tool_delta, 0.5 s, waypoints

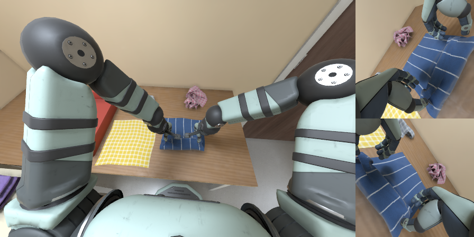R 103 563 274, 1 97 -26, -6 26 96, 40, tips 13 13 104, 18 66 105, 3 66 105, -11 66 102. L -54 563 278, -5 97 -25, -21 -26 -94, 35, tips 13 -16 104, 18 -63 106, 4 -63 105, -11 -63 102. Base. Head 5 55. Camera 642, 0 82 57, 100 0 0

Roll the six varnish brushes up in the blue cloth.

R507480504499502497531t500484500i500517500m500517500r501517500 L515522504501504499531t500517500i500483500m500483500r500483500
